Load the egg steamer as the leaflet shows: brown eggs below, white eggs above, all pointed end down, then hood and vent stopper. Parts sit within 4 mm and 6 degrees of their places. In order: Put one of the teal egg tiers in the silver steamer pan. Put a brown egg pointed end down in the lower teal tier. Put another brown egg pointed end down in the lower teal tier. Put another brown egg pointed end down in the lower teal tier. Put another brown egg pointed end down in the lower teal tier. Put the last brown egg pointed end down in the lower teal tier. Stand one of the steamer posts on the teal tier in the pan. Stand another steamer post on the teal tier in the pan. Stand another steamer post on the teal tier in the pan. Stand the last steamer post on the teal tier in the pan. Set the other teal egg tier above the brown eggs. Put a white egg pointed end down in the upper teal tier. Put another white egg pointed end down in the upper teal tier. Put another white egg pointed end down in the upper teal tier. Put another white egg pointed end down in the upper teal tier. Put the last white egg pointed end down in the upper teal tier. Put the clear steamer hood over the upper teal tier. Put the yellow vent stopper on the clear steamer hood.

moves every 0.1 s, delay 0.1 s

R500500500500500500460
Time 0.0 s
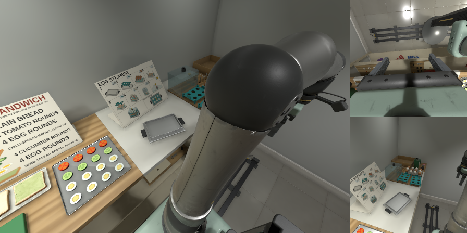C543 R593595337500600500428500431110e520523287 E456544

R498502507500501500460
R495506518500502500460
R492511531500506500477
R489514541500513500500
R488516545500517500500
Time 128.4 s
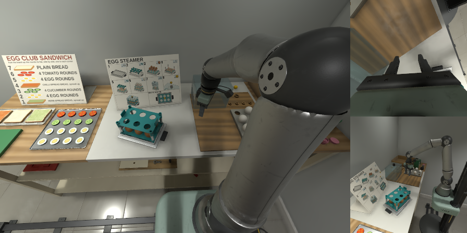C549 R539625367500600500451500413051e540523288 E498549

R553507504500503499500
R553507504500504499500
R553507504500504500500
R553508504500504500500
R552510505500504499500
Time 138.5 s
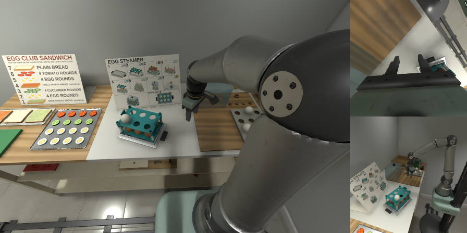C549 R524622357500600500438500422051e534521278 E498549

R554507500500503499500
R554507500
R553507500500502500500
R554508500500502500500
R554508500500502499500
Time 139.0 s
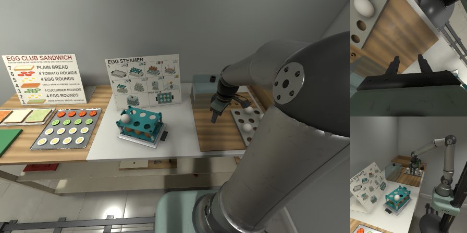C549 R554627356500600500435500424051e539521280 E498549

R553508500500502499500
R553508500500502500500
R553510499500502500500
R553512500
R544513500500501499500e521508514
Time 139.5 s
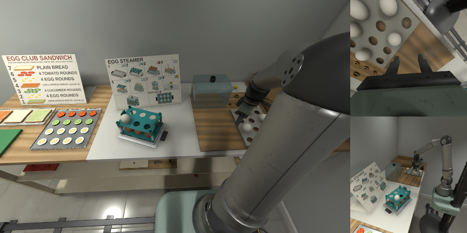C549 R584632356500600500432500426051e548525289 E498549

R532513500
R518509500
R507504500
R501501500
hold
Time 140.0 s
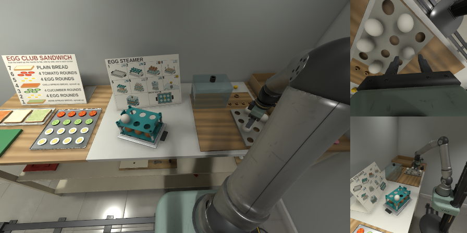C549 R593636356500600500432500427051e554527292 E498549

hold
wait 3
R500510500
R500521501
R500523501
R500518500501500500500
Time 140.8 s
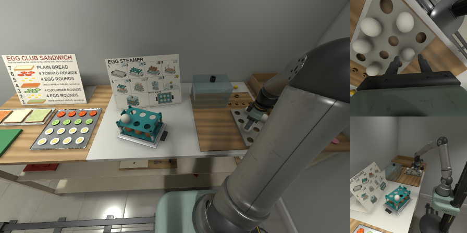C549 R593642356500600499432500427051e556528296 E498549

R500512500
R500508500
hold
R500501500
R500500500500500500487
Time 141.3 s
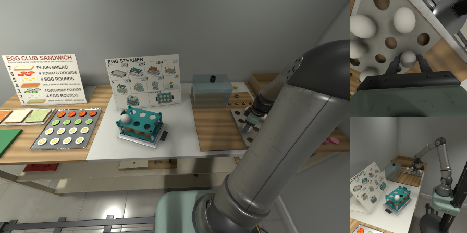C549 R593647356500600500432501427051e557529297 E498549

hold
hold
hold
R499499499
R499489499
R497478500
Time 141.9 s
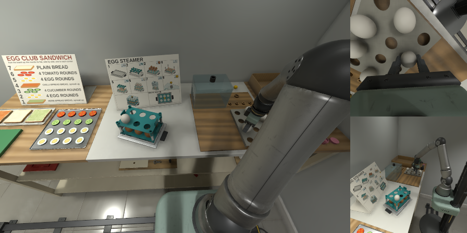C549 R593646356500600500432500427041e556529296 E498549

R488470502
R476467503500501500500
R464471504
R455477505
R451483505
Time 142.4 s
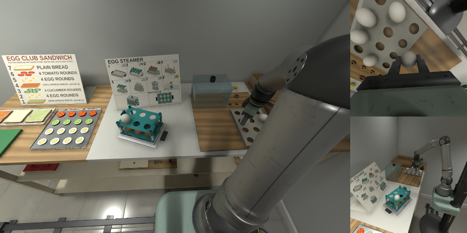C549 R580631358501600501431501427041e546524287 E498549

R449486505500501501500
R449488506
R448490506499501500500
R448492505
R448493505500501501500
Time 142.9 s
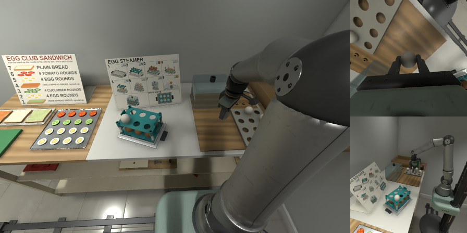C549 R552623361501600500430501429041e539522282 E498549

R448493505
R447494506
R447495506500501500500
R448495506
R448495506500501501500
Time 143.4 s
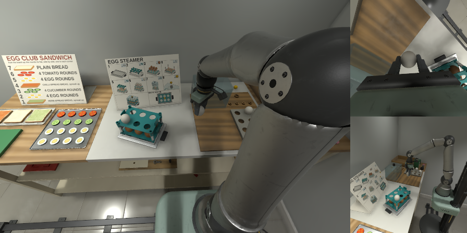C549 R522620364501600500429500430041e534522284 E498549

R447496505
R447496505500501500500
R447497506
R448497506
R448497505500501501500
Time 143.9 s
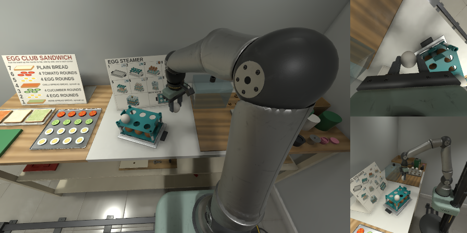C549 R493618367501600500428500431041e528525293 E498549

R447497505
R447498506
R447498506501501500500
R447499505
R448501505
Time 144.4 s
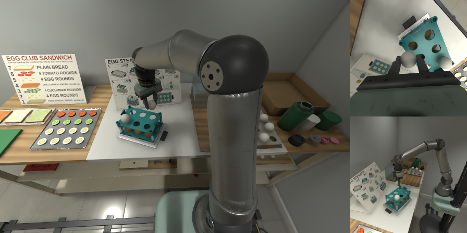C549 R463617370500600500426501432041e516532304 E498549

R451503506
R462506504
R475507502
R488505501
R497502501
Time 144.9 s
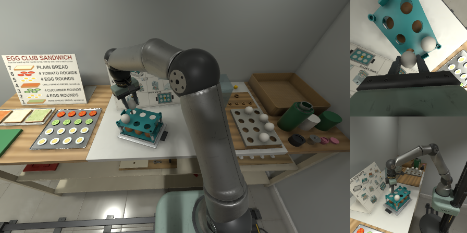C549 R443619372500600500426501432041e506539312 E498549

hold
hold
hold
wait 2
R500506500499501500500
R500513500
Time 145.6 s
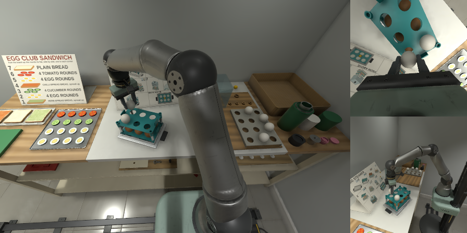C549 R442620372500600500426500432041e506539312 E498549

R500516500
R500514500
R500512500
R500509500
hold
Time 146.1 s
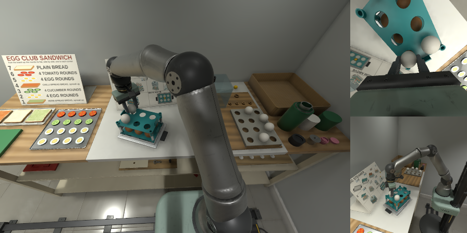C549 R443627372500600500426500433041e505541314 E498549

hold
R500500500
hold
R500500500500499499510
hold
R500500500500500500500
hold
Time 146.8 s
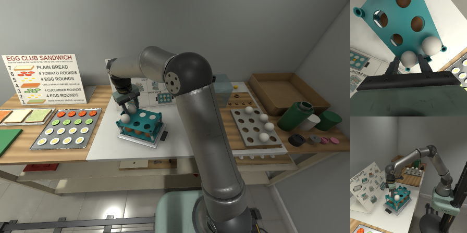C549 R442628372501600500426500432051e505541314 E498549

R500498500
R500488500
R502478500
R512473501
R525474503
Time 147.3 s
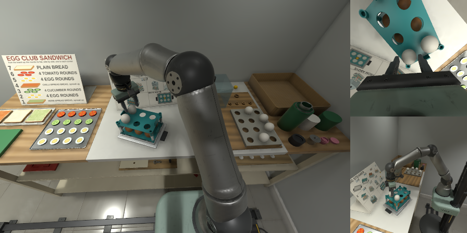C549 R444621372501600500426500432051e507538311 E498549

R539479504
R549487505500501500500
R553494505
R553498505
R553500505
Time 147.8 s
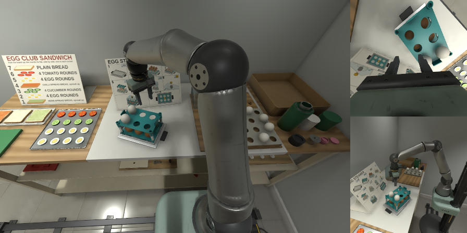C549 R468613375500600500426500433051e520530303 E498549

R553502505500501500500
R554503505
R553504506
R553505505
R553506505
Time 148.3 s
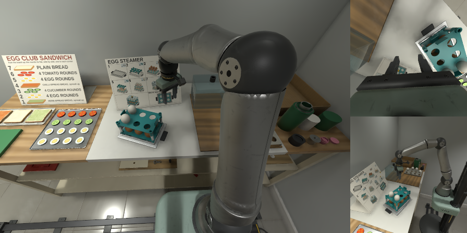C549 R497615378500600500425500434051e530527297 E498549

R553507505500501500500
R553507505
R553507506500501499500
R553508505
R553508505
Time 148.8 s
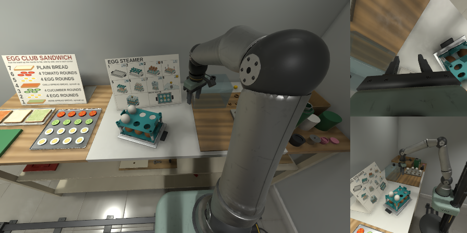C549 R527619380500600500424500435051e537526297 E498549

R553508505500501500500
R552508505
R552508505e520506508
R553509505
R554509506500501500500
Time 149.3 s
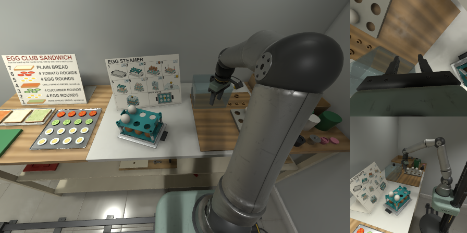C549 R557623383500600500424500435051e547529301 E498549

R552509505
R552510505
R552511505
R552511505501501499500
R552512505
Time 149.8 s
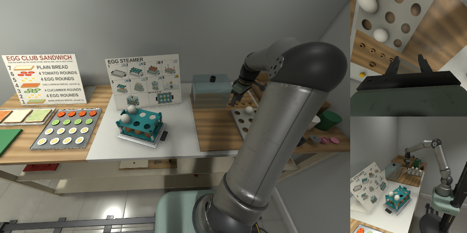C549 R586629386500600499423499436051e559536308 E498549

R549513505500501500500
R538514504
R524513502
R511507501
hold
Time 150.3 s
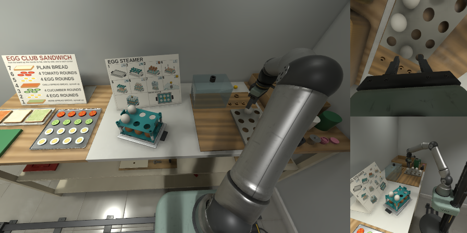C549 R607636388500600500422499437051e569543313 E498549

R500500500
hold
hold
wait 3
R499511501
R499521501500499500500
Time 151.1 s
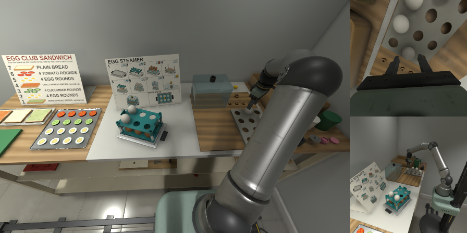C549 R607638388500600500422500437051e569543314 E498549

R500523501
R500519500
R500514500
R500508500
hold
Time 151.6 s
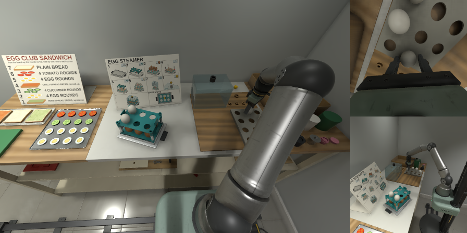C549 R607647388500600500423500436051e570546317 E498549

R500501500
R500500500500500500487
hold
hold
hold
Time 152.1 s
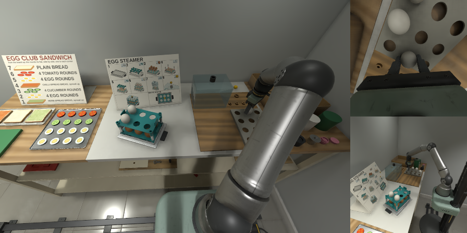C549 R607647388500600500423500436042e570546317 E498549

R500499500
R499490500
R497480500
R487475497
R476475494
R464478491
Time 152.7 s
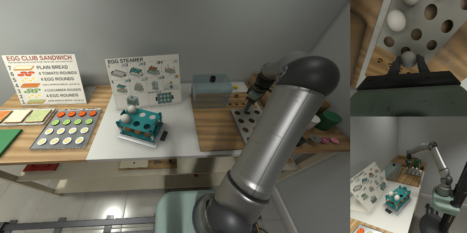C549 R601637387500600500423500436042e566541312 E498549

R455481490
R451484489
R451486489500499500500
R450488489
R449488489
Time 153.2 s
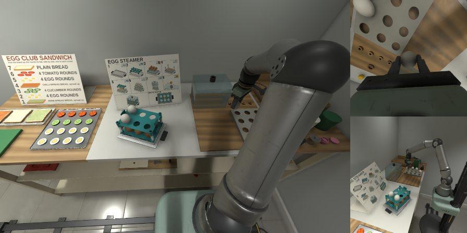C549 R574628381501600500423501436042e552530302 E498549

R450489488
R451490488
R450491489500499501500
R450491489
R450491489
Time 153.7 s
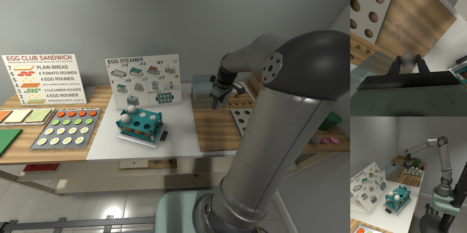C549 R546623374500600501424500435042e541525293 E498549

R449491489499499500500
R449492488
R450492488
R450492488
R449493489
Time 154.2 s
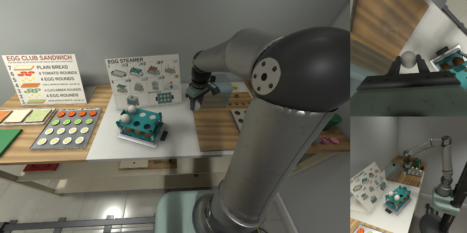C549 R518618368500600500425500434042e534523287 E498549

R449493489500499500500
R449493489
R449494488
R450495489
R450496489500499501500
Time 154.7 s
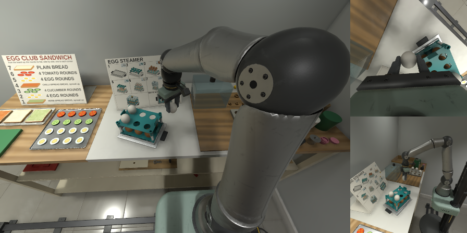C549 R490615362501600500425501434042e529523287 E498549

R449496488
R449498488
R448499489
R450503489500499500500
R453507489
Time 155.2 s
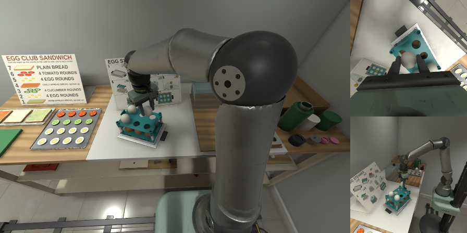C549 R461614355501600500426500433042e520526294 E498549

R466512493
R481514496
R492509498
hold
hold
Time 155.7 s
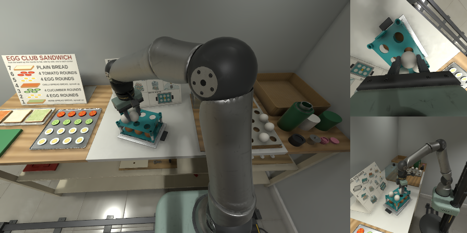C549 R451619353500600500426500432042e515529298 E498549

hold
hold
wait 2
R501507500
R501514499
R501516499
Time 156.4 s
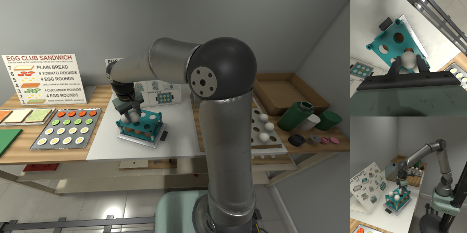C549 R451623353500600500426500433042e515529299 E498549

R500514499
R500511500
R500508500
R500504500
hold
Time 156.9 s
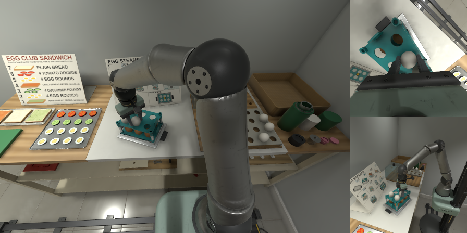C549 R451628353500600500426500433042e514530301 E498549

hold
R500500500500500500510
R500500500500500500509
hold
hold
R500494500
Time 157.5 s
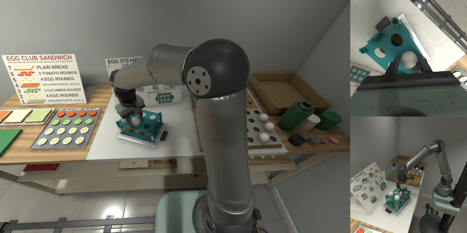C549 R451628353500600500426500433051e514530301 E498549

R501482500
R508474499
R519471499
R533476498
R546484497500501500500
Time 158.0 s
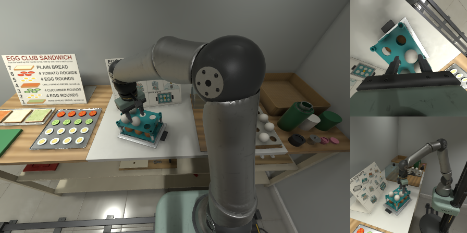C549 R457616352500600500426500432051e520526292 E498549

R554492496
R555496496
R555500496
R555502496500501500500
R555504496
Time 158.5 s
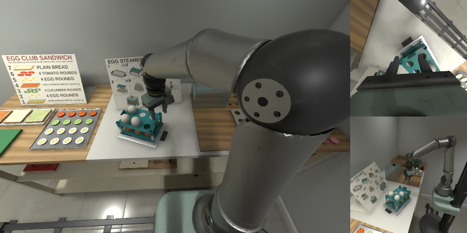C549 R487614350500600500426500433051e529520275 E498549

R555505496
R555506496
R555506496500501499500
R554507496
R554507497
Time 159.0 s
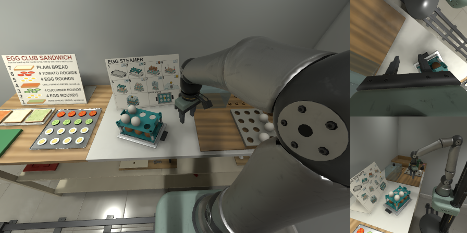C549 R517617348499600501425500434051e532519266 E498549

R555507497
R555509496
R555509496500501499500
R554509496
R554509496499501500500
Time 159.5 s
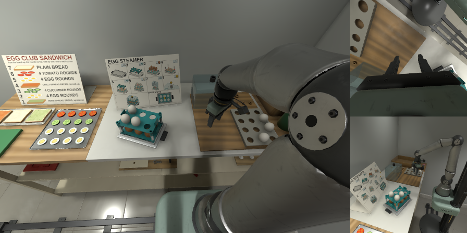C549 R548621346500600501424500435051e535519267 E498549

R554509496
R554509497500501499500
R554509496
R554511496
R554511496
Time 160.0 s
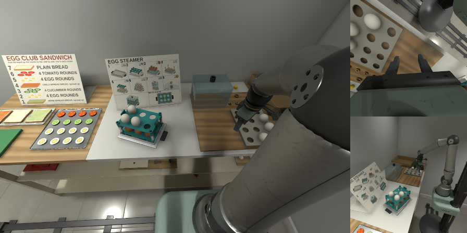C549 R578627343500600500423500436051e542521277 E498549

R554512496500501500500
R553514497
R545515497e524508518
R533514497
R519510499
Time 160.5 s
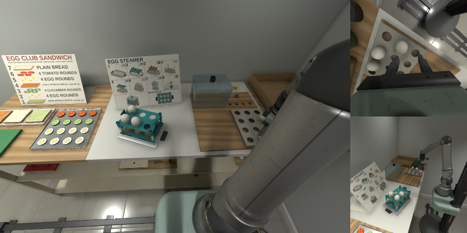C549 R606634341499600500423499437051e554525288 E498549

R507505500
hold
hold
hold
hold
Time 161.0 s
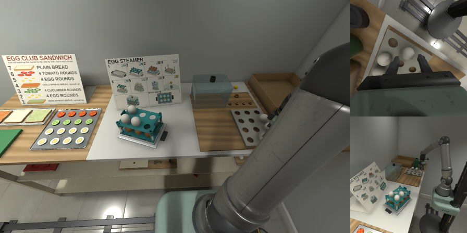C549 R609636341500600500423500436051e556526289 E498549

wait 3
R500510502
R500521503
R500523502500500499500
R500519500
R500513499
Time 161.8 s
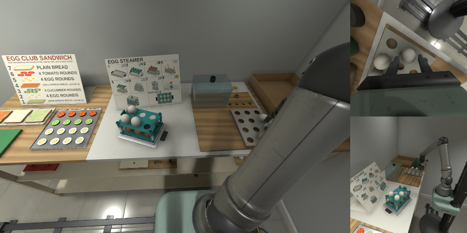C549 R609644342500600500423500436051e559528293 E498549

R500508500
hold
R500501500
R500500500500500500487
hold
